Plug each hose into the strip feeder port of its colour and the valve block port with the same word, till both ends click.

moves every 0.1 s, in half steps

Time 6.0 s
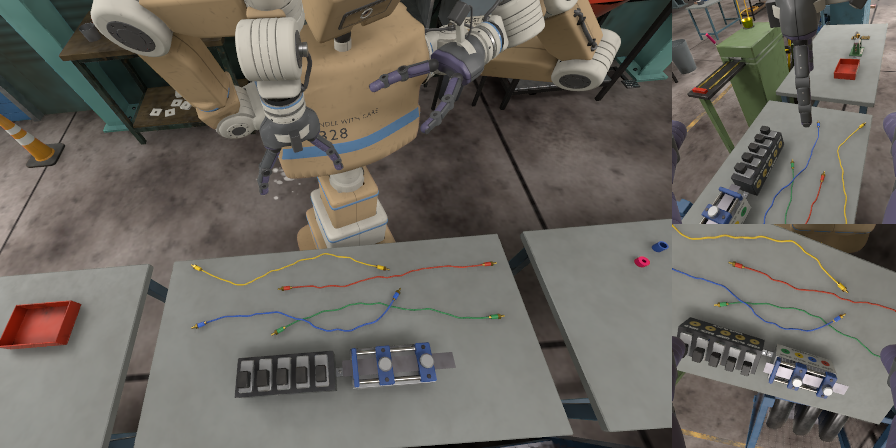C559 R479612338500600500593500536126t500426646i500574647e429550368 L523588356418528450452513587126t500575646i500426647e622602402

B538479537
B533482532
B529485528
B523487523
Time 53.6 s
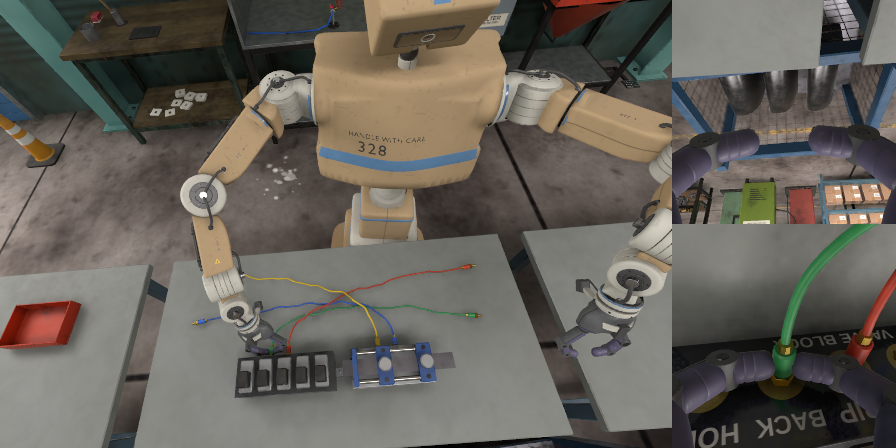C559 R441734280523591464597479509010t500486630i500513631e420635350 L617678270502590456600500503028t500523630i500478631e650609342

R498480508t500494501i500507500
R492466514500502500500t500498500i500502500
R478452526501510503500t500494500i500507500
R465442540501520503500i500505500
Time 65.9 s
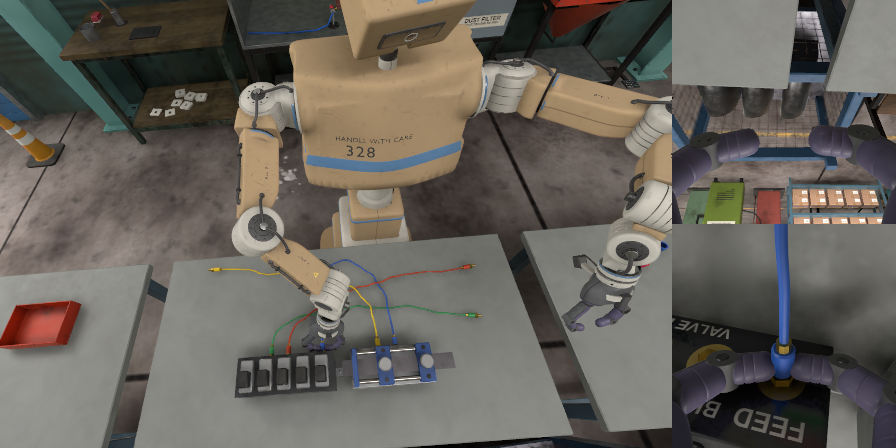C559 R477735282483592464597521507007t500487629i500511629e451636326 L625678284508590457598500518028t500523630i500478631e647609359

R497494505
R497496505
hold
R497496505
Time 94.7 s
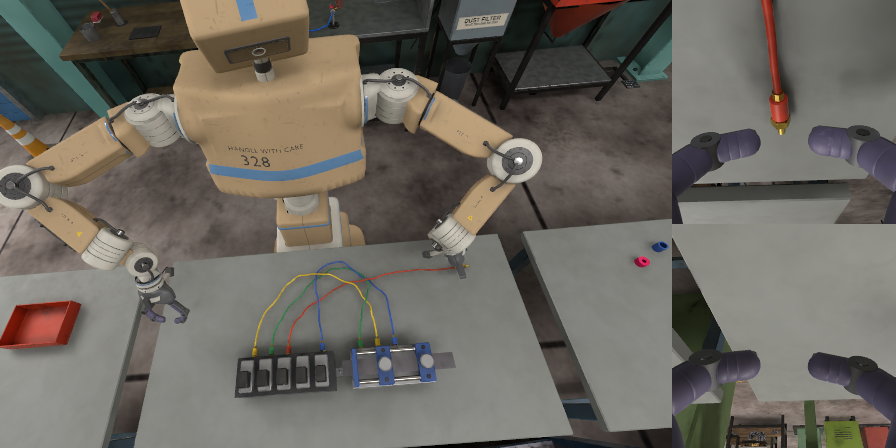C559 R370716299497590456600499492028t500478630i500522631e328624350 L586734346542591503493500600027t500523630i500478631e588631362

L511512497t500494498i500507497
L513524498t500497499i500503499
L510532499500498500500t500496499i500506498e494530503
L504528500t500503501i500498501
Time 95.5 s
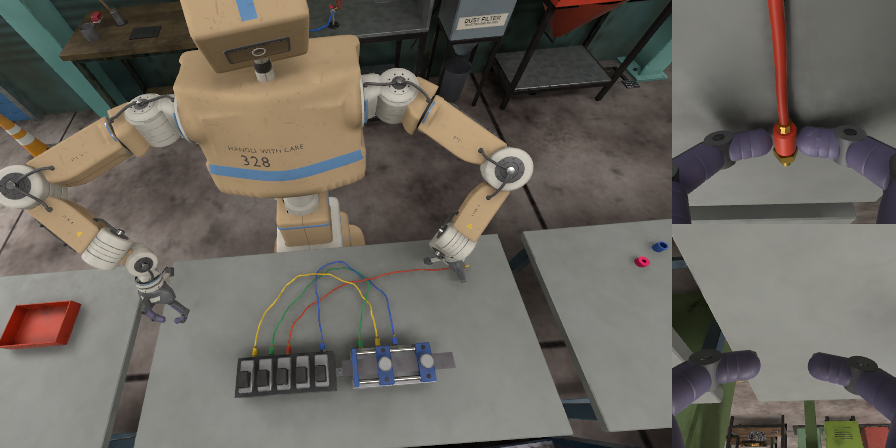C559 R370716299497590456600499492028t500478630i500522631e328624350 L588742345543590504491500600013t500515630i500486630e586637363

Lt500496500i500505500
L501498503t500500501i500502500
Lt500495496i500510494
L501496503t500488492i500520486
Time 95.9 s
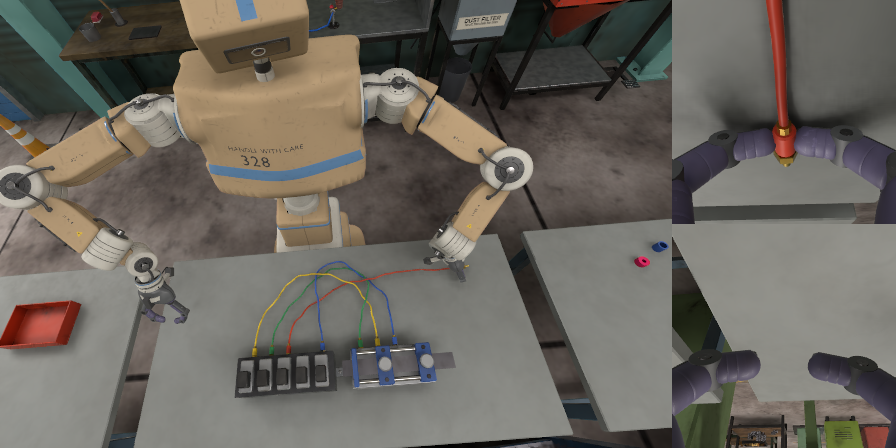C559 R370716299497590456600499492028t500478630i500522631e328624350 L588742345543590504491500600008t500513629i500489630e586637363

L499480502500502500500t500486490i500522484
L495458497500506500500t500490494i500517489
L484434488499514502500t500494497i500511494
L472418477496528502500
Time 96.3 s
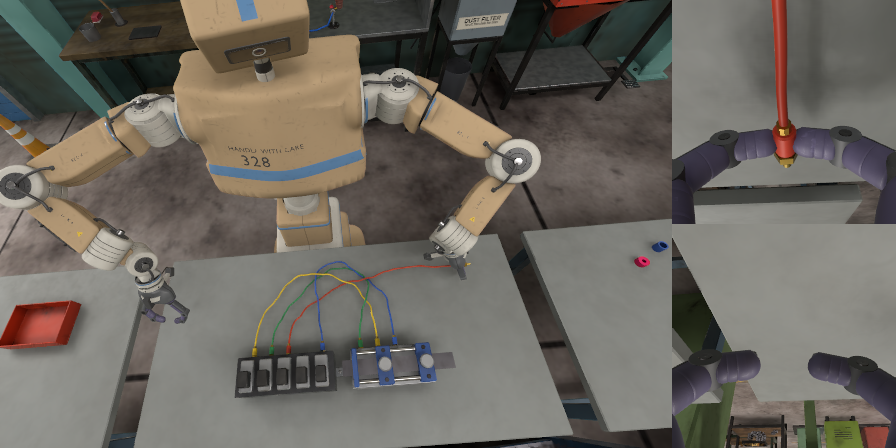C559 R370716299497590456600499492028t500478630i500522631e328624350 L586733343542591500498501600007t500513629i500489630e588633364

L452420460495546504500t500493495i500513492
L434430447494562506500t500491494i500516490
L423456437493570508500t500489493i500519488e495476488
L418476431492574507500t500487492i500521485e495488488
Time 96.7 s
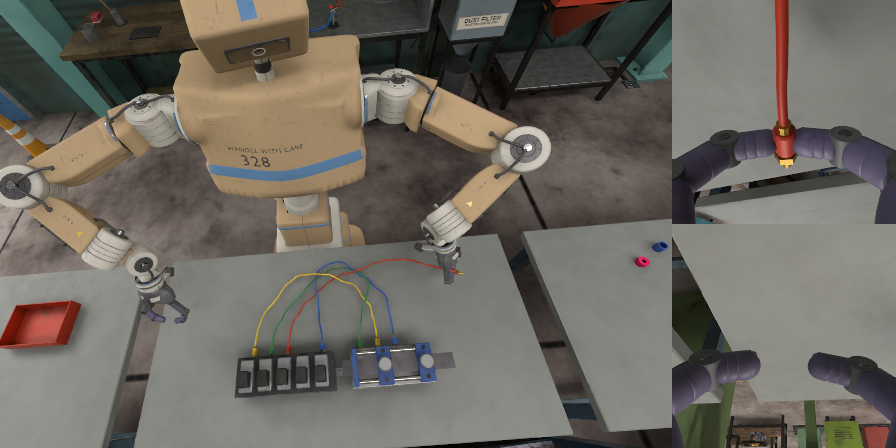C559 R370716299497590456600499492028t500478630i500522631e328624350 L573722331533592479541506591007t500513629i500489630e589626364

L416494430492574507500t500486490i500523483e494498490
L416502430492576509500t500485490i500524482e497504501
L419506429492574509500t500483489i500526481
L417510428491576511500
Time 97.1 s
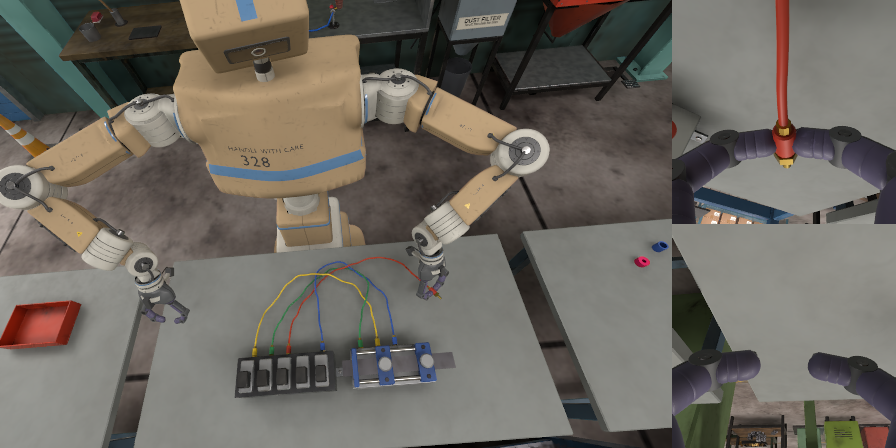C559 R370716299497590456600499492028t500478630i500522631e328624350 L555722316513592462580513558007t500512629i500489630e588626362

L417518424489576510500
L426528424490572508500
L441538426490562508500
L460542437493546508500e470524468
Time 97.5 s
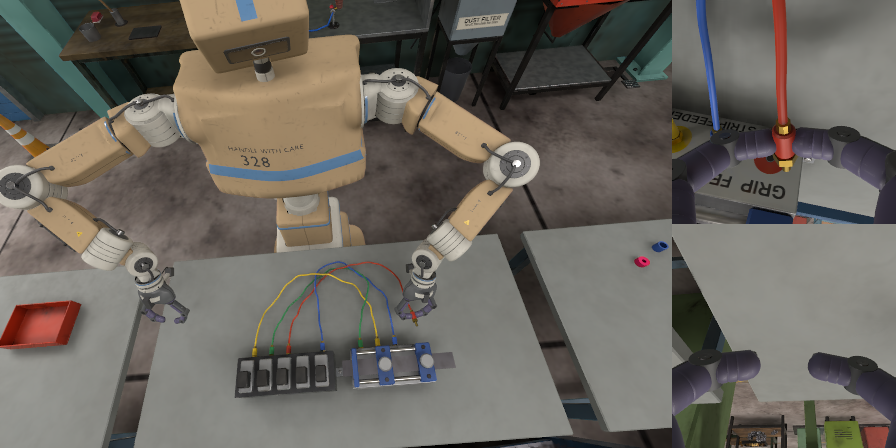C559 R370716299497590456600499492028t500478630i500522631e328624350 L541729301489590457597519516006t500512629i500489630e585631359

L481538457497526505500
L495528474498514503500
L501514491
L503504499t500487492i500522485
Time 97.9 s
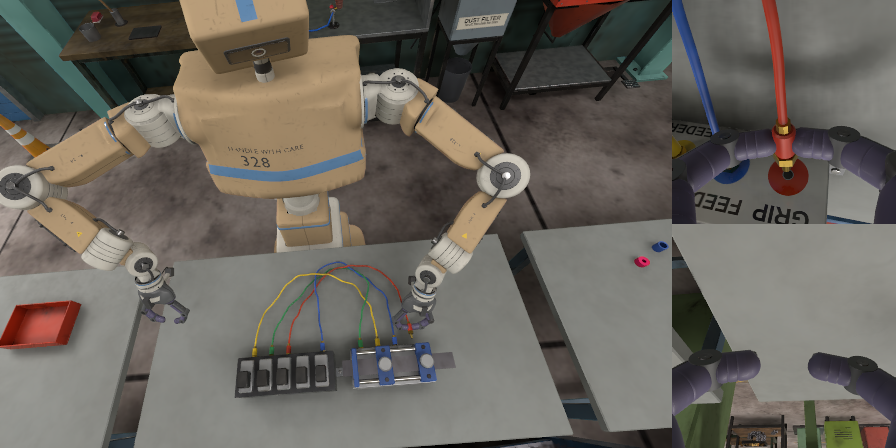C559 R370716299497590456600499492028t500478630i500522631e328624350 L539734295484589457598521506006t500512629i500489630e581634355

Lt500490494i500518489
Lt500493497i500513493
Lt500493496
hold
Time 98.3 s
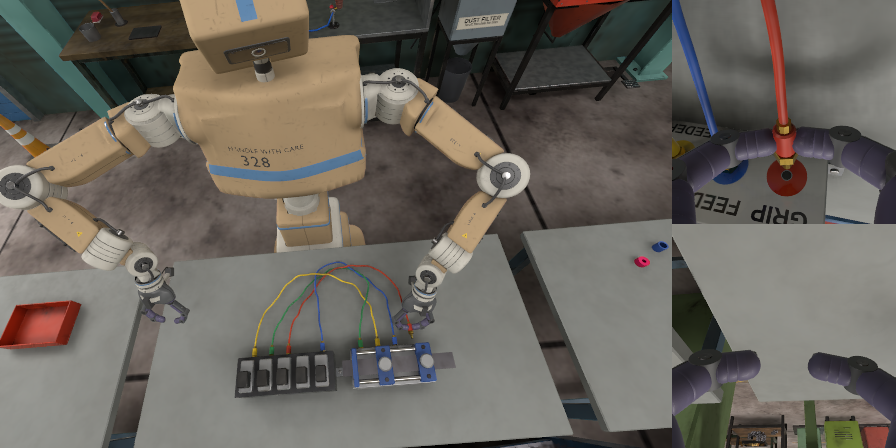C559 R370716299497590456600499492028t500478630i500522631e328624350 L540735295484589457598521506007t500513629i500489630e581634355

hold
L500498493500502500500
L499498486500504500500
L500500484
L502498489500502500500
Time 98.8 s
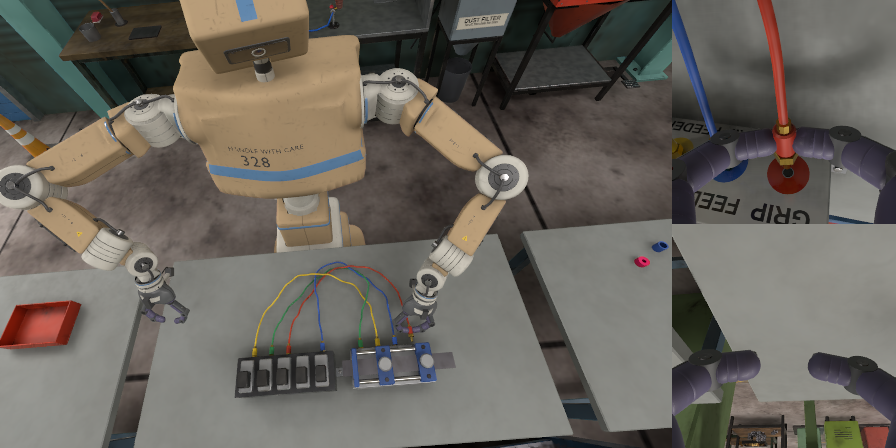C559 R370716299497590456600499492028t500478630i500522631e328624350 L540735293483589458598521505007t500513629i500489630e580635354

L500498496
hold
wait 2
L502498501
L501496498
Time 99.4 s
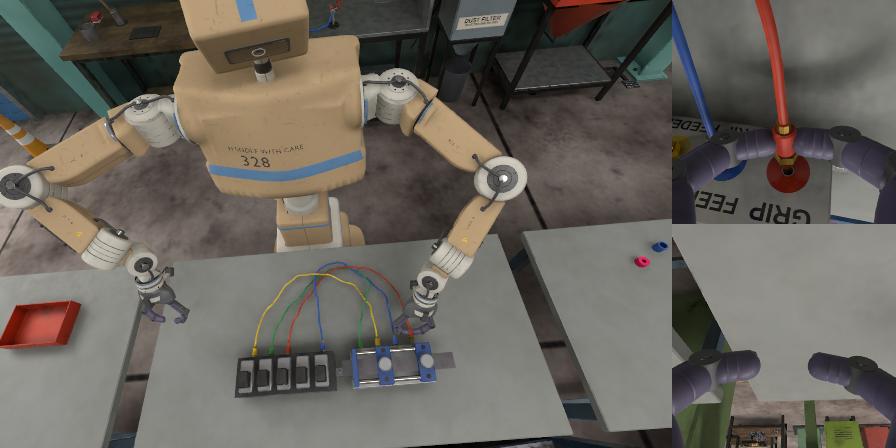C559 R370716299497590456600499492028t500478630i500522631e328624350 L540735292483589458598521504007t500513629i500489630e580635354

L500496496
L501496494
L502496492504500500500
L501494491507500500500
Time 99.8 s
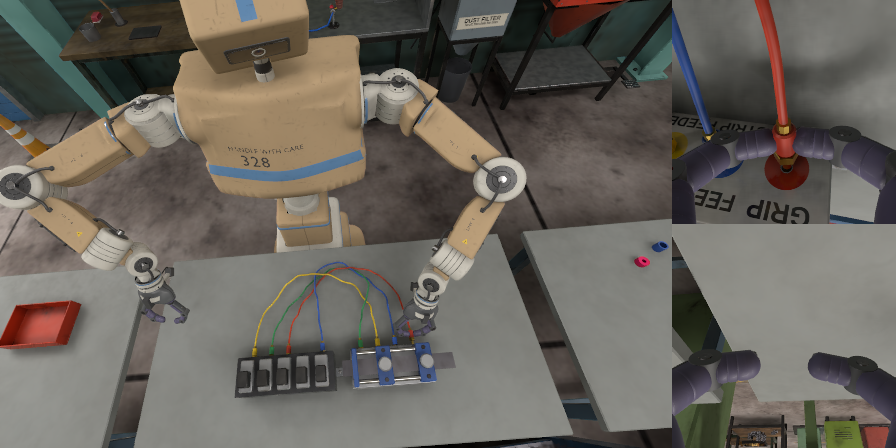C559 R370716299497590456600499492028t500478630i500522631e328624350 L540735291483589459598521504007t500513629i500489630e579635353

L500494488509500501500
L501494491507500500500
L502494489504500500500t500491495i500515491
L500496488t500490494i500517489
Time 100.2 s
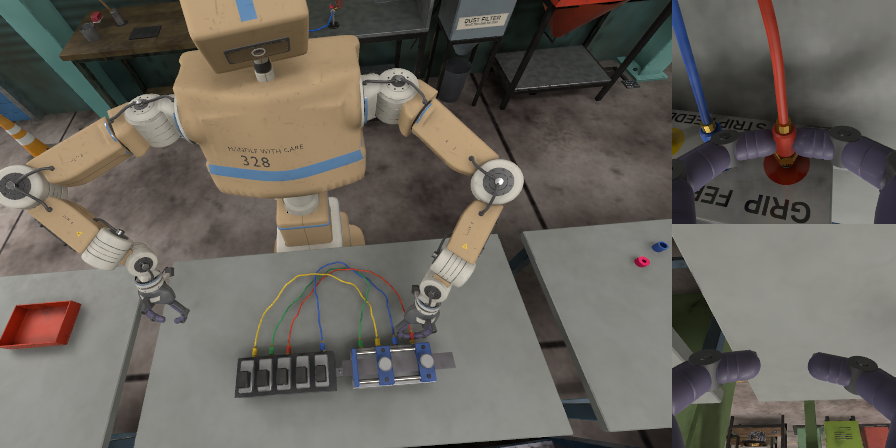C559 R370716299497590456600499492028t500478630i500522631e328624350 L540735289482591464598521505007t500513629i500489630e576634350

L501496487t500488493i500520487
L501496487t500486491i500522484
L502496485t500485490i500524482
L501496482t500483489i500527480
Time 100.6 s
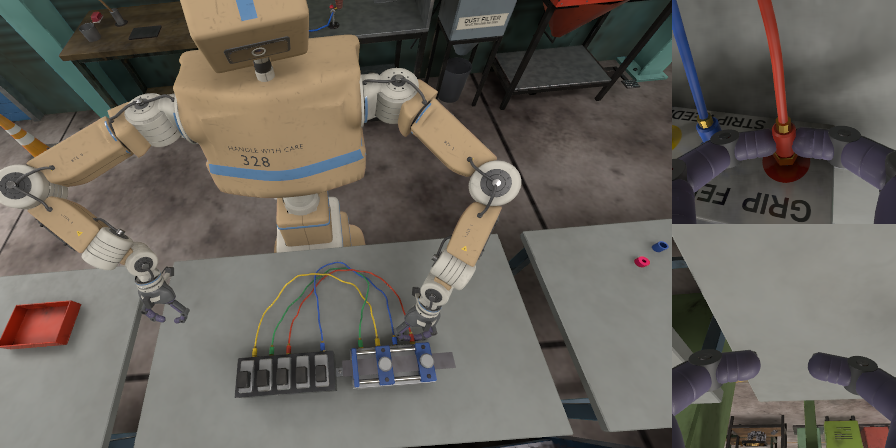C559 R370716299497590456600499492028t500478630i500522631e328624350 L540735288482592464598521505007t500512629i500489630e575634349

L501494478
L502492476
hold
hold
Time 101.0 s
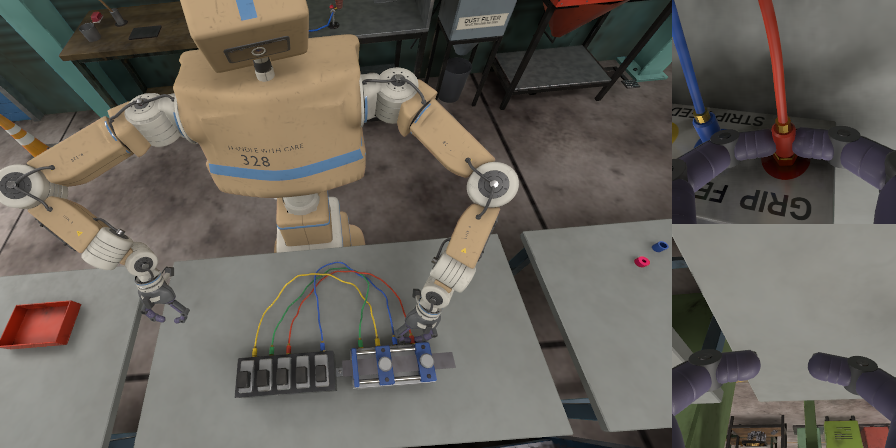C559 R370716299497590456600499492028t500478630i500522631e328624350 L540735287482592465598521505006t500512629i500489630e574635348

hold
L501494494
L500494500
L500494504
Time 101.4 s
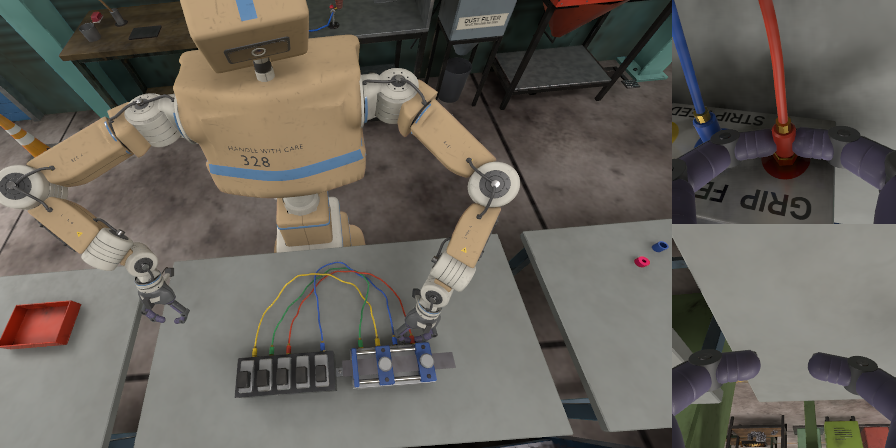C559 R370716299497590456600499492028t500478630i500522631e328624350 L540735287482592464598521506006t500512629i500489630e575635349

L499494506
L500496504
L500496504t500484489i500524482
Lt500486490i500522484
Lt500489493i500518488
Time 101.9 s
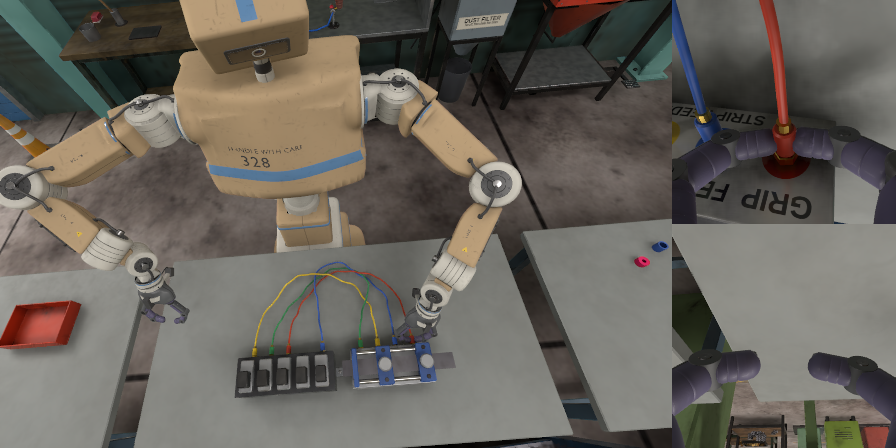C559 R370716299497590456600499492028t500478630i500522631e328624350 L540735287482591463598521506006t500512629i500489630e576634349

Lt500487491i500521485
Lt500485490i500523483
Lt500488492i500519487
L501496503t500496498i500507497
Lt500501500i500499500
L501496503t500503500i500497500
L500492504t500505500i500495500
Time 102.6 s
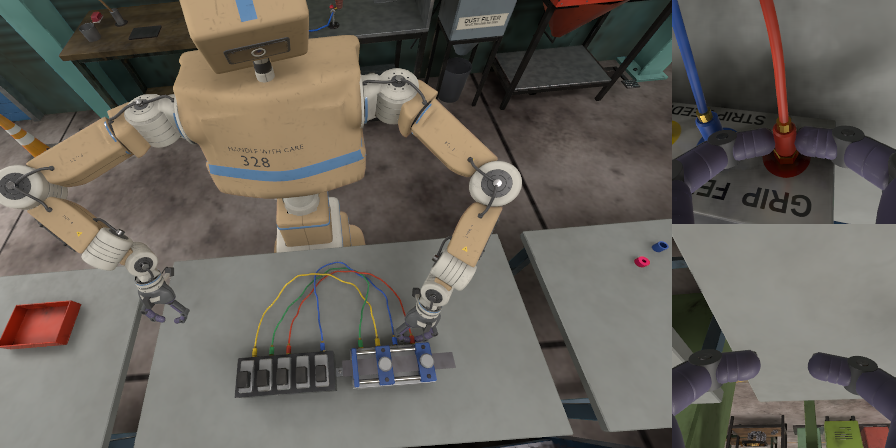C559 R370716299497590456600499492028t500478630i500522631e328624350 L540734287482591464598521505012t500515630i500487631e576634350

L502480508t500507500i500493500
L505466512i500494500
L505448526t500511500i500488499e524464514
L507432543t500508500
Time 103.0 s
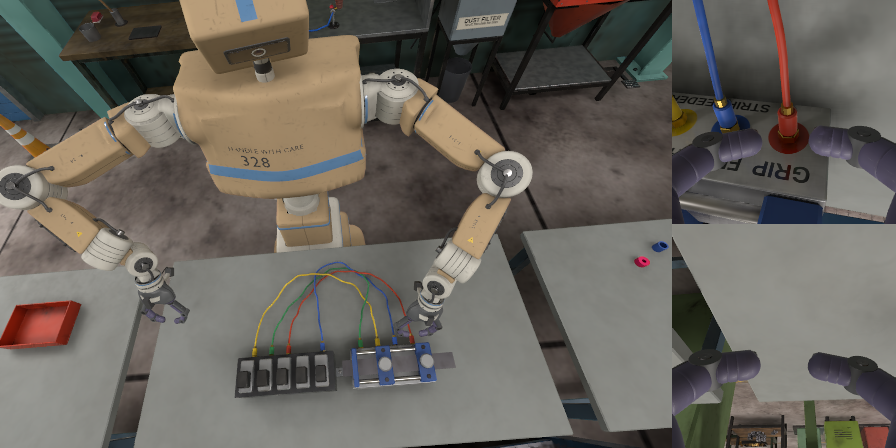C559 R370716299497590456600499492028t500478630i500522631e328624350 L541726291482591463598521505032t500526630i500477631e579630352

L500424567i500493500
L494430585
L490440585
L490450573
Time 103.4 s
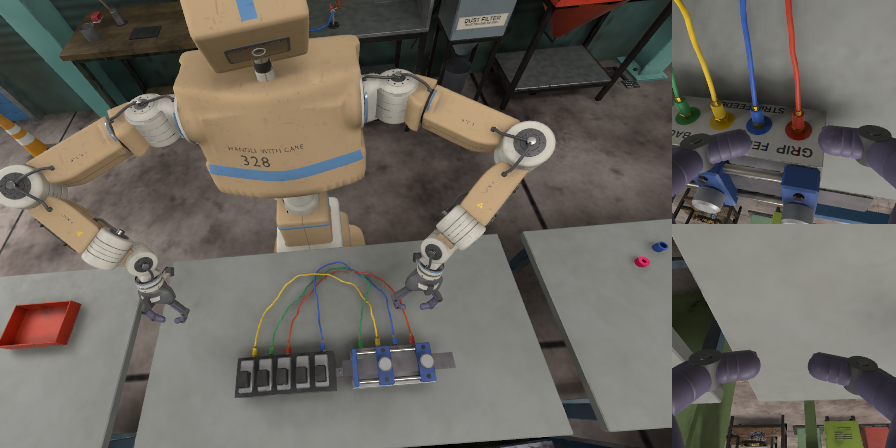C559 R370716299497590456600499492028t500478630i500522631e328624350 L540713307483591463598521506039t500529630i500472631e589622362

L491466551
L494478534
L497488517
hold
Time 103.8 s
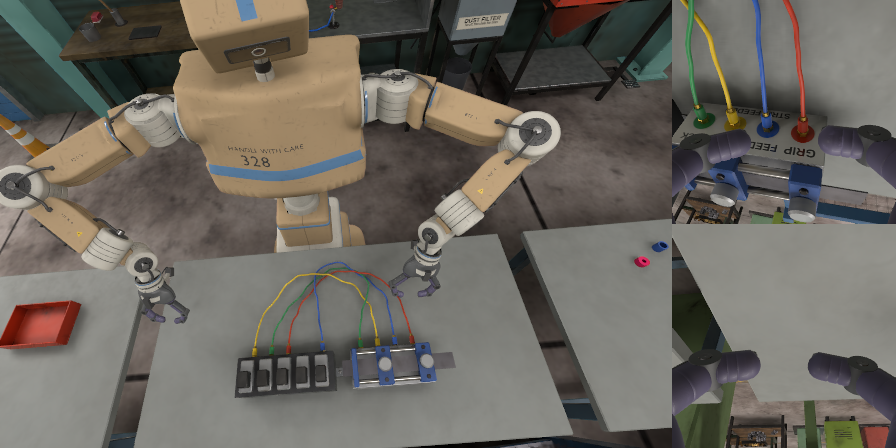C559 R370716299497590456600499492028t500478630i500522631e328624350 L539709312482591463598521506039t500529630i500472631e591620366

hold
hold
hold
hold
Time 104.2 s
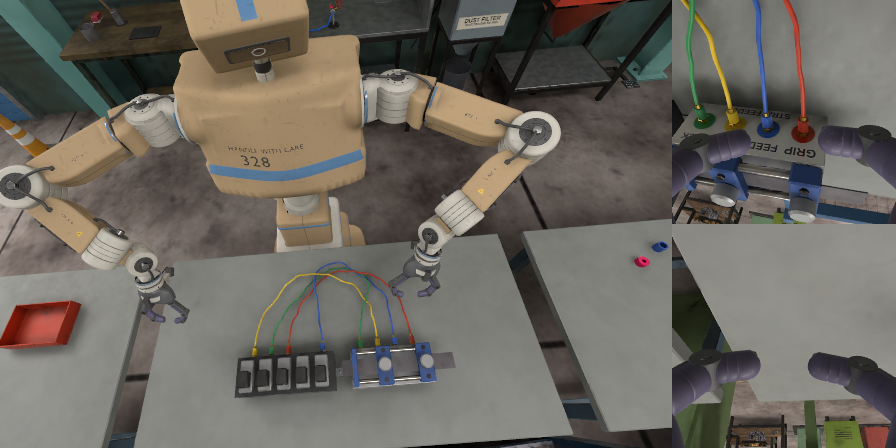C559 R370716299497590456600499492028t500478630i500522631e328624350 L538709312482591463598521506039t500529630i500472631e591620366

hold
hold
hold
hold
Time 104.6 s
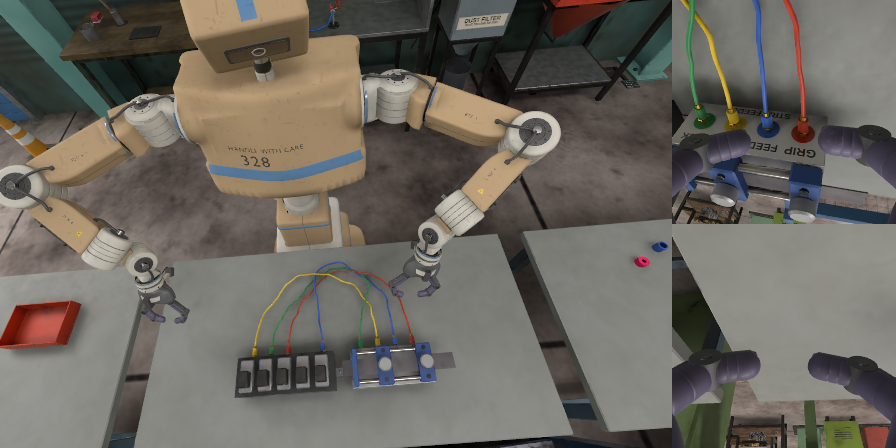C559 R370716299497590456600499492028t500478630i500522631e328624350 L538709312482591463598521506039t500529630i500472631e591620366

done
